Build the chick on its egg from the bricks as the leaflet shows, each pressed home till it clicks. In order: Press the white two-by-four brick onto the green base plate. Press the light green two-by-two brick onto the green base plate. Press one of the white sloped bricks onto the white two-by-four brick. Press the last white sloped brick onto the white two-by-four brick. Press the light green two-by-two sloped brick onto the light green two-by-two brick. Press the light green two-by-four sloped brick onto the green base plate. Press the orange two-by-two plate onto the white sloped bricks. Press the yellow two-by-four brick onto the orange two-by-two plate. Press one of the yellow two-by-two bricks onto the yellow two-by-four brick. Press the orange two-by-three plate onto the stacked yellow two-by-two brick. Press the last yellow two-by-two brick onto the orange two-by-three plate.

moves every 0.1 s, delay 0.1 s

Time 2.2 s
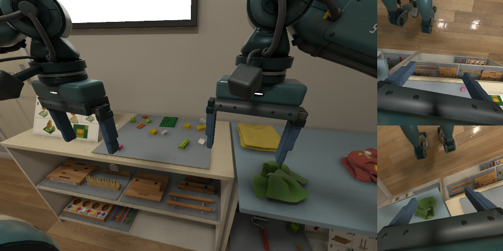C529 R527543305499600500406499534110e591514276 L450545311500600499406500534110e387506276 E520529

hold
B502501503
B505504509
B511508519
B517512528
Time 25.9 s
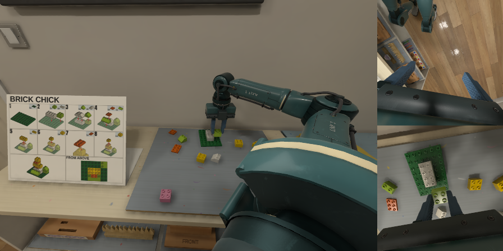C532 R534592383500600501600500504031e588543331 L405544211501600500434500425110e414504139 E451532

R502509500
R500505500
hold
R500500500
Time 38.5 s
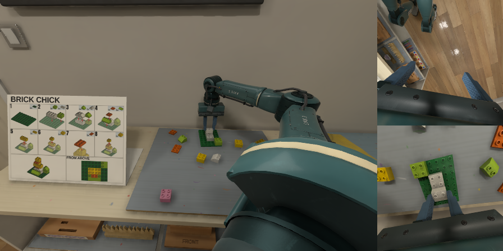C532 R527597399500600500400500496030e574544342 L405544211501600500434500425110e414505139 E451532

R500501501
hold
hold
hold
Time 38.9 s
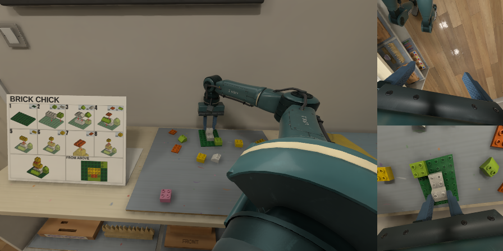C532 R527597399501600499400501496030e574544341 L405544211501600500434500425110e414504138 E451532

hold
hold
R501501499
hold
hold
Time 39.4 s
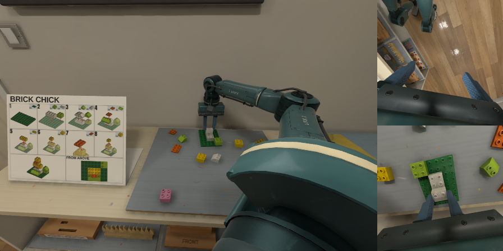C532 R527597399501600499400501496030e574544341 L405544211501600500434500425110e414504139 E451532

R501501499
R501501499
R501503500
R500504500
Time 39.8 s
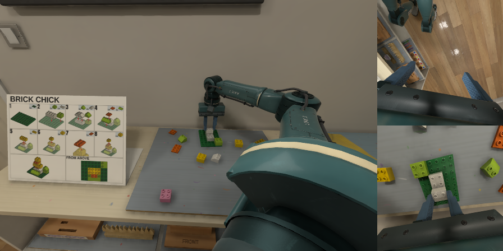C532 R527598398500600499400500496030e575544341 L405544211501600500434500425110e414504139 E451532

R500505500
R500507500
R500509500
R500510500
R500510500
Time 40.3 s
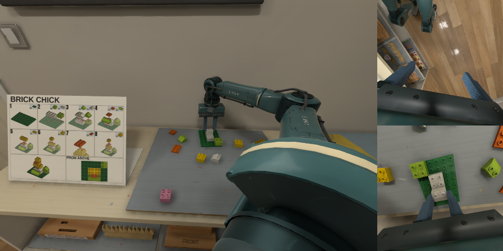C532 R527599398500600500400500496030e575544341 L405544211501600500434500425110e414505139 E451532

R500512500
R500514500499500500500
R500502501500500500500
R500502501499500500500
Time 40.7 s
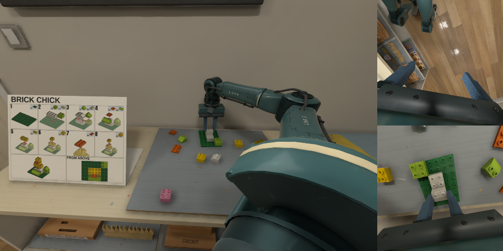C532 R527599399500600500400500496030e575544342 L405544211501600500434500425110e414505139 E451532

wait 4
R500501499499500500515
hold
hold
hold
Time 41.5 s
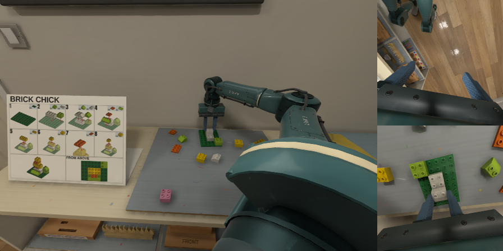C532 R527598398500600499400500496030e575544341 L405544211501600500434500425110e414504139 E451532

hold
hold
hold
hold
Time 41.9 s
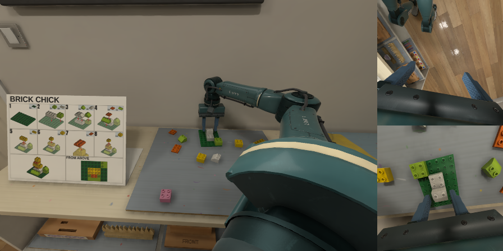C532 R528599398500600499400500496045e575544341 L405544211501600500434500425110e414504139 E451532

R500493500
R500485500500500500508
R500477499
R500474496500502500500
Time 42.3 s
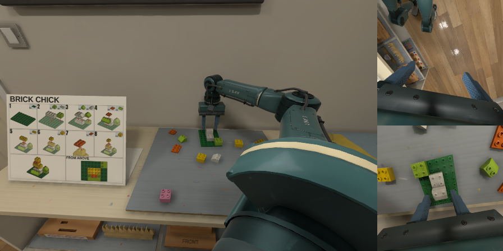C532 R528596398500600499400500496051e575543341 L405544211501600500434500425110e414504139 E451532

R500481492500509500500
R501491487501519499500
R501499482500529499500
R501503479500535500500
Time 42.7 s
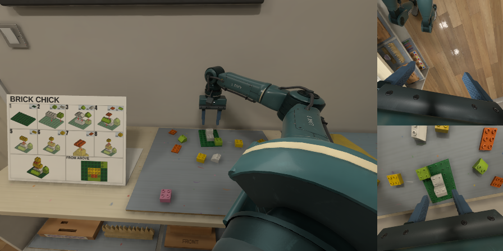C532 R528588395500600499401500510053e577542340 L405544211501600500434500425110e414504139 E451532

R501505477500539500500
R501505477500540500500
R500505477500540500500
R501506477500539500500
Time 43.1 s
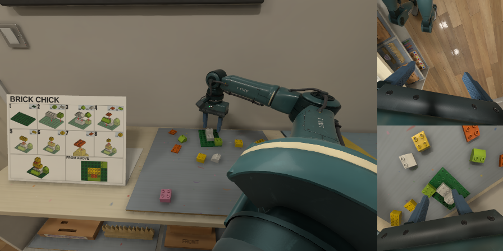C532 R528590386500600500420500560053e583542336 L405544211501600500434500425110e414504139 E451532

R501506477499539500500
R501505477499540500500
R500505477500540500500
R501506476500540499500
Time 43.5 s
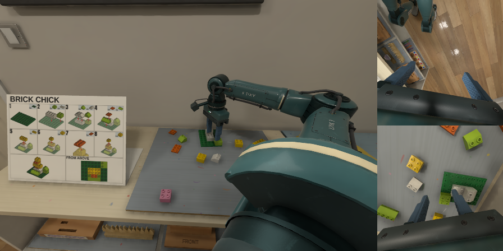C532 R528592376500600500465500594053e588541331 L405544211501600500434500425110e414504139 E451532

R501506477500540500500e510501491
R501506478500538500500e510501491
R501506480500534500500e508501492
R500507483499527500500
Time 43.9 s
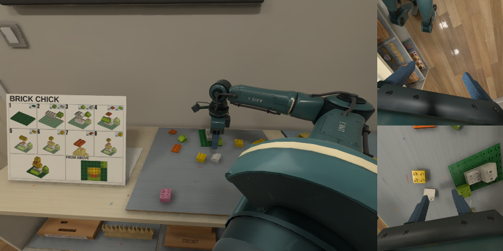C532 R528594366500600500521500598053e592541327 L405544211501600500434500425110e414504139 E451532

R500512485499516500500
R500515488500506500500
R501513493
R501509497
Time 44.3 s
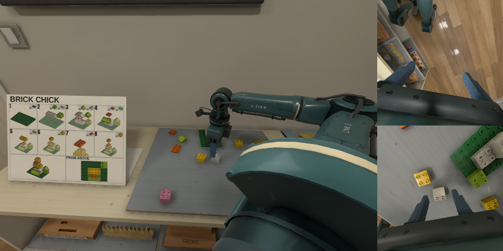C532 R528599360500600500546500589053e594541325 L405544211501600500434500425110e414504139 E451532

hold
hold
R500500501
hold
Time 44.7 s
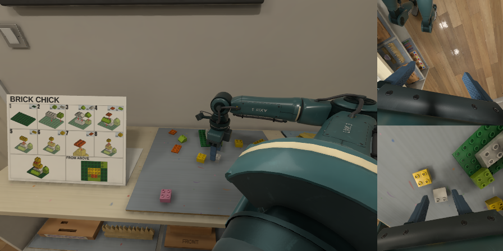C532 R529601359500600500546500589053e594541324 L405544211501600500434500425110e414505139 E451532

R500501500
R501502499
R503504498
R503506498500501500500
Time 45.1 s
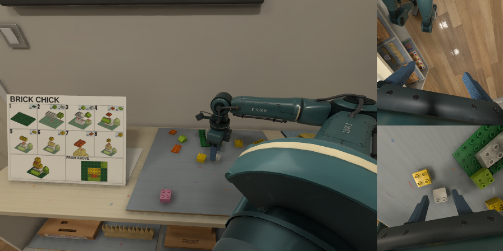C532 R529602359500600500546500589053e594540324 L405544211501600500434500425110e414504139 E451532

R502507499500501500460
R501507500500500500460
R500505500500500500460
R500503500500500500460
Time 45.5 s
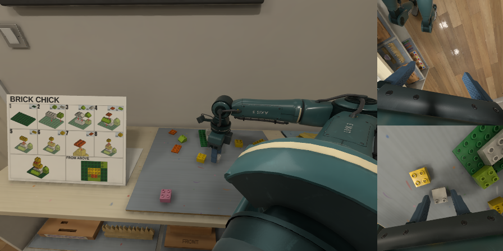C532 R530604359500600500546500589044e595540324 L405544211501600500434500425110e414504139 E451532

R500501500500500500465
hold
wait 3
R500494501
R500487502500499500500
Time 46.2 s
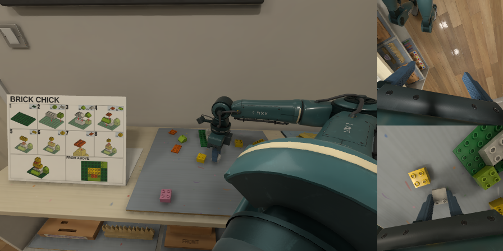C532 R530605359500600500546500589030e595540324 L405544211501600500434500425110e414505139 E451532

R500483505500493500500
R500484509500486500500
R499486514500476500500
R498488517500467500500
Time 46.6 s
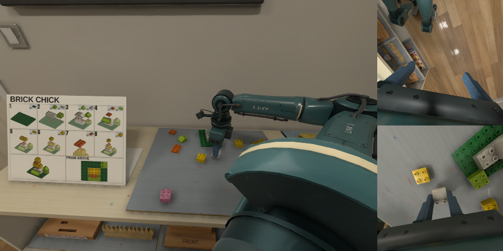C532 R530599361500600500537500593030e595540324 L405544211501600500434500425110e414505139 E451532

R498490518500462500500
R498491519500460500500
R499492519500460500500
R499492519500460500500
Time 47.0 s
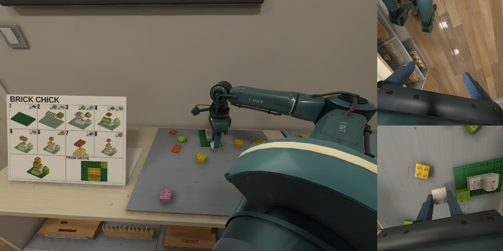C532 R529594368500600500486500599030e591541328 L405544211501600500434500425110e414505139 E451532

R499492518500460500500
R498491519500460500500
R499491519500460500500
R499491519500460501500
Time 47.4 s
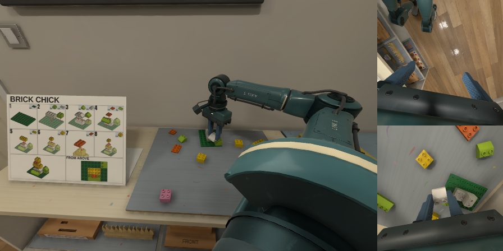C532 R529591376501600500434501575030e588541331 L405544211501600500434500425110e414505139 E451532

R499492518500460501500
R498493518500460500500
R499495517501464500500
R499497515501470500500
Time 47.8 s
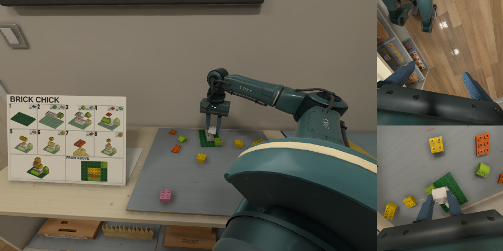C532 R528587384500600499404500527030e583542335 L405544211501600500434500425110e414505139 E451532

R499503513500481500500
R499509511500491500500
R500511507
R500509502
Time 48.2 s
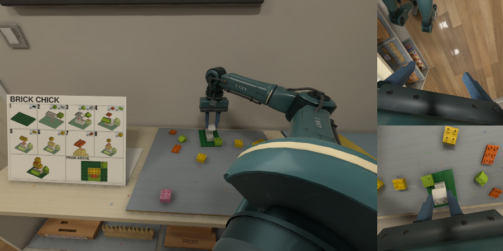C532 R528588389500600499400500497030e580543337 L405544211501600500434500425110e414504139 E451532

R500505500
hold
hold
R500503499
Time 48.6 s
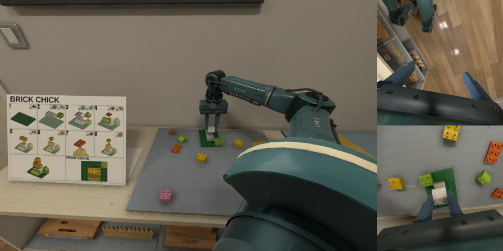C532 R528591390500600500400500496030e580543338 L405544211501600500434500425110e414505139 E451532

R499507499500499500500
R499512499
R500514499
R500510499
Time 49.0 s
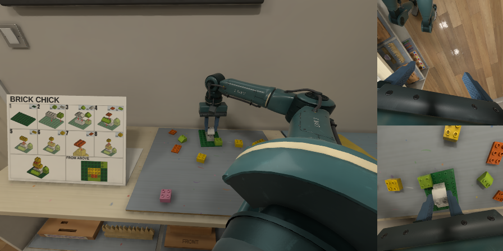C532 R527594390500600500400500496030e580543337 L405544211501600500434500425110e414504139 E451532

R500504500
hold
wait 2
R500501501
R500502501
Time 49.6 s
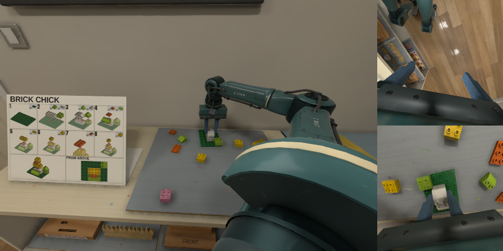C532 R528596390500600500400500496030e580543337 L405544211501600500434500425110e414505139 E451532

R500503501
R500503501
R500503501
R500503501
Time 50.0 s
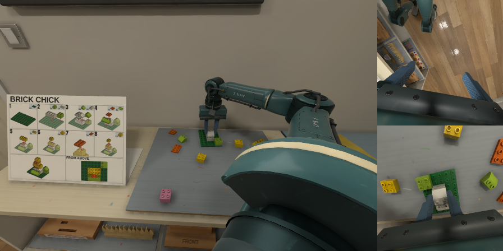C532 R528597390500600500400500496030e580543337 L405544211501600500434500425110e414505139 E451532

R500504500499501500500
R500505500
R500506500499500500500
R500508500
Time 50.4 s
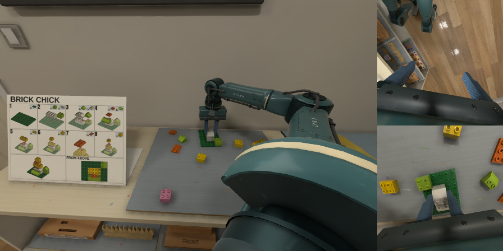C532 R528598391500600499400500496030e580543338 L405544211501600500434500425110e414505139 E451532

R500510500
R500510500
R500511500
R500501501
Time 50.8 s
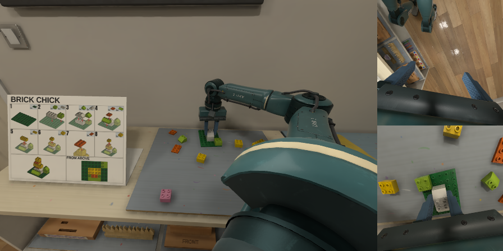C532 R528599391500600500400500496030e580544338 L405544211501600500434500425110e414505139 E451532

R500501500
hold
hold
hold
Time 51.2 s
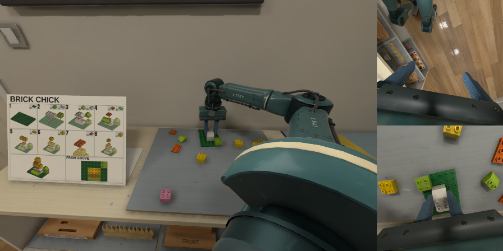C532 R528598391500600499400500496030e580544338 L405544211501600500434500425110e414505139 E451532

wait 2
R501503500499500500500
R501505500
R501507499
R501509499
R501511499
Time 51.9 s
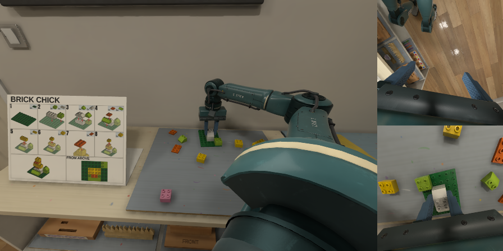C532 R528599391500600499400500496030e580544338 L405544211501600500434500425110e414505139 E451532

R501513499498500500500
R501515499
R501517500
R500502501500500500500
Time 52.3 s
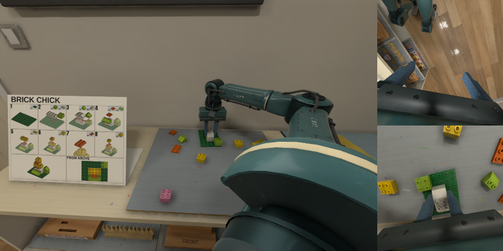C532 R528599391500600499400500496031e580544338 L405544211501600500434500425110e414505139 E451532

R501501501499500500500
hold
hold
R500501499
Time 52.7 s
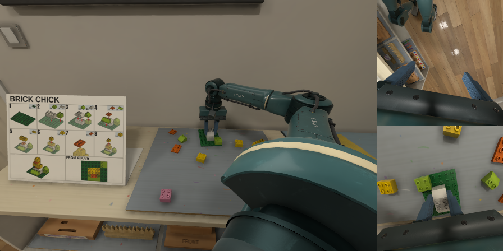C532 R528599391499600499400499496030e580544338 L405544211501600500434500425110e414504139 E451532

hold
R500501499500500499514
R501500499499500499500
hold
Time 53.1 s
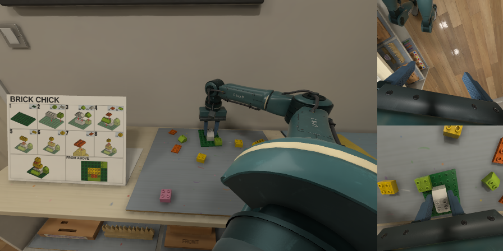C532 R528599390500600499400500496039e580544338 L405544211501600500434500425110e414504139 E451532

hold
hold
R499492500
R499484500
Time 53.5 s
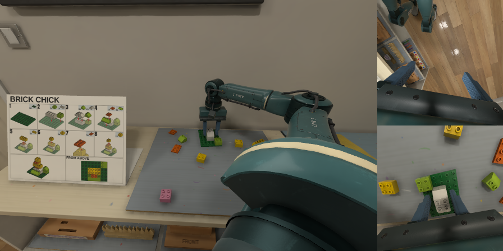C532 R528599390500600498400500496044e580544338 L405544211501600500434500425110e414504139 E451532

R500474500
R498469501500501500509
R490475501500507500500
R479488500500515499500
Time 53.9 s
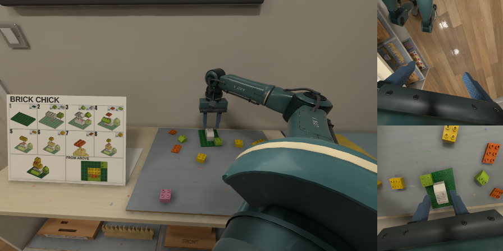C532 R527588390500600498400500498049e579543338 L405544211501600500434500425110e413504139 E451532

R468502500501525499500
R461511500501534499500
R457515500501539499500
R455516500501540500500
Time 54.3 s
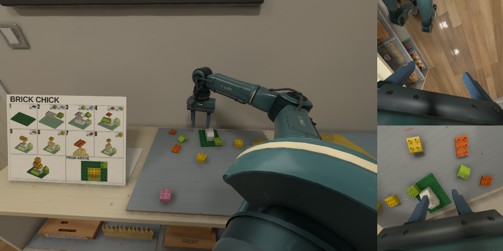C532 R513589390501600499407501537053e571545343 L405544211501600500434500425110e414504139 E451532

R458516500501537500500
R464516499501532500500
R474517500501520500500
R483517500501509500500e489501503
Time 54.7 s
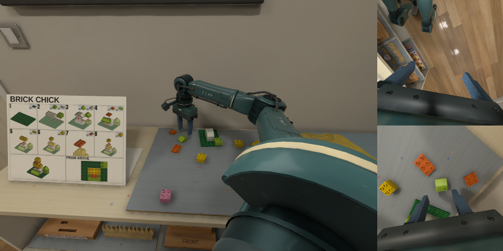C532 R497596390500600500436501577053e559548348 L405544211501600500434500425110e414504139 E451532

R492514500e495502501
R497509500e499502500
R500506500
hold
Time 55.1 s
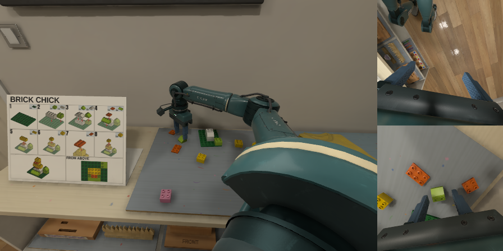C532 R493601390501600500439500579053e555550349 L405544211501600500434500425110e413504139 E451532

hold
hold
R503502499
R505504498
R504506498500501500500
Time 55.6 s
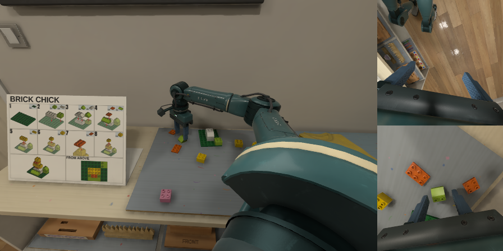C532 R494602390501600500439500579053e556550349 L405544211501600500434500425110e414504139 E451532

R502508499500501500460
R501508499500500500460
R501506500500500500460
R500503500500500500460
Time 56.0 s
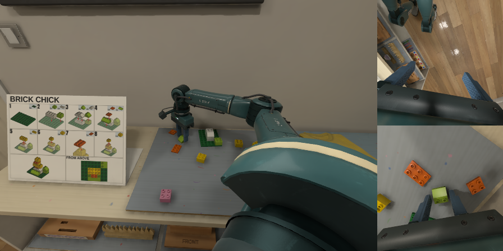C532 R495605390501600500439500580037e557550348 L405544211501600500434500425110e414504139 E451532

hold
hold
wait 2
R500495500
R502488500500499500500
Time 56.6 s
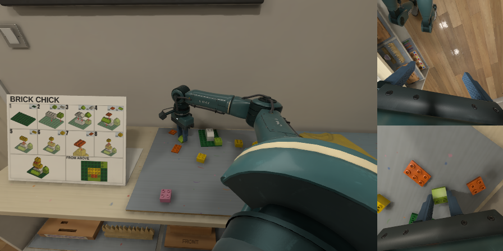C532 R495605390501600500440500580030e557550348 L405544211501600500434500425110e414504139 E451532

R512478498500493501500
R524472496499485500500
R538470494499475500500
R546471492499467500500
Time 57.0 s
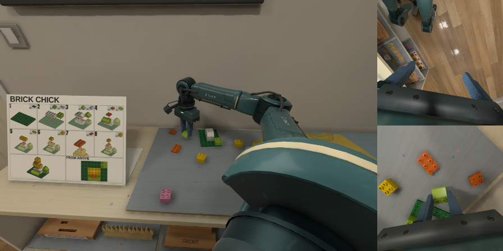C532 R502596389500600500428500570030e562548347 L405544211501600500434500425110e413504139 E451532

R551471491499462500500
R551473491499462500500
R548475492499464500500
R543479493499468500500
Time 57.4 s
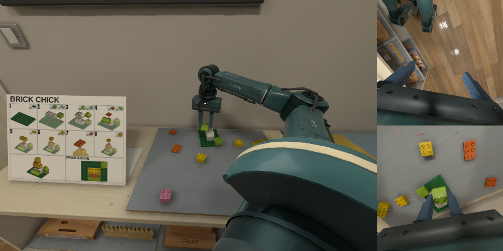C532 R523584385500600500403500523030e578543339 L405544211501600500434500425110e414504139 E451532

R534490495500478500500
R524503496500488500500
R513519497
R504530499
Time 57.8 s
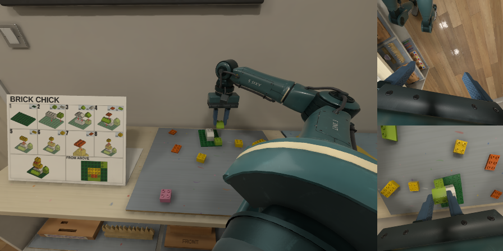C532 R536581383500600500400500496030e587540332 L405544211501600500434500425110e413504139 E451532

R500531500
R500524500
R501516500500500500500
R500510500
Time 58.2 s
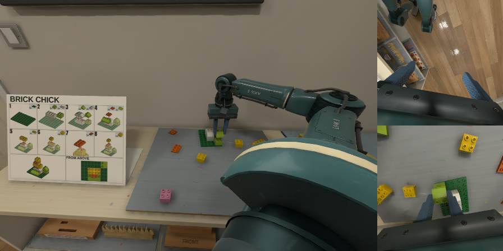C532 R536593382500600499400500496030e589540330 L405544211501600500434500425110e414504139 E451532

hold
hold
R500500500
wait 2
R500502501
R499505501
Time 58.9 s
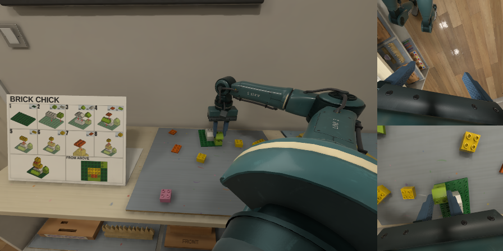C532 R536595382500600499400500496030e589540330 L405544211501600500434500425110e414504139 E451532

R499506501
R500504501
R500503501
R500503500
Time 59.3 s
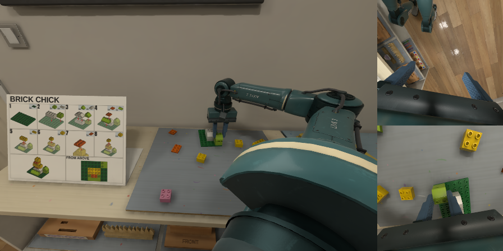C532 R536597383500600499400500496030e588540331 L405544211501600500434500425110e414504139 E451532

R500503500
R500503500
R500504500
R500506500
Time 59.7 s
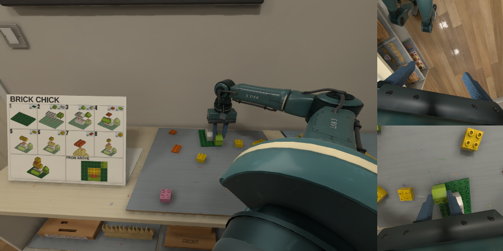C532 R536597383500600499400500496030e588540331 L405544211501600500434500425110e414504139 E451532

R500508500
R500509500
R500511500
R500513500
